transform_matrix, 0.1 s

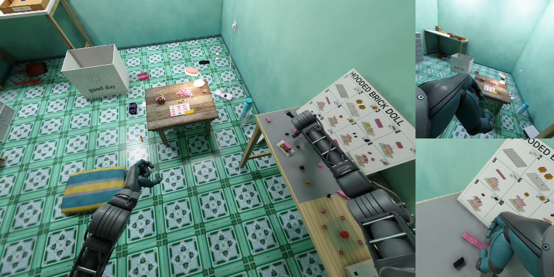R 554 -576 774, 0 0 -100, 18 -98 0, 14, tips 17 26 107, 18 68 107, 6 43 74, -10 40 66. L 467 120 922, 31 -68 -67, -91 -42 1, 13, tips 18 -27 107, 17 -67 107, 6 -44 74, -10 -40 66. Base. Head -13 60. Camera 225 -15 1515, 49 -11 -87, -23 -97 0
right matrix: 0.983 0.183 0.002 0.554 0.183 -0.983 -0.003 -0.576 0.002 0.004 -1.000 0.774; gripper: 0.014; thumb: 0.017 0.026 0.107; index: 0.018 0.068 0.107; middle: 0.006 0.043 0.074; ring: -0.010 0.040 0.066
left matrix: 0.290 -0.906 0.309 0.467 -0.604 -0.424 -0.675 0.120 0.742 0.010 -0.670 0.922; gripper: 0.013; thumb: 0.018 -0.027 0.107; index: 0.017 -0.067 0.107; middle: 0.006 -0.044 0.074; ring: -0.010 -0.040 0.066
base: 0.000 0.000 0.000
head: -0.227 1.048

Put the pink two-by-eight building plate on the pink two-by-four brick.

right matrix: 0.983 0.183 0.003 0.553 0.183 -0.983 -0.003 -0.577 0.002 0.004 -1.000 0.763
left index: 0.017 -0.066 0.107; middle: 0.006 -0.043 0.074
